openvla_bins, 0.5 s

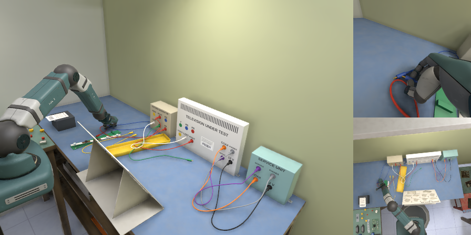R -442 68 1482, -38 64 66, 68 -29 67, 0, tips 18 34 106, 19 55 108, 7 43 71. Base. Camera 720, 5 -90 -43

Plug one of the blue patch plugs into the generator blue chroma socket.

129 128 132 150 142 160 0 128 128 128 128 128 128 128 128 128 128 128 128
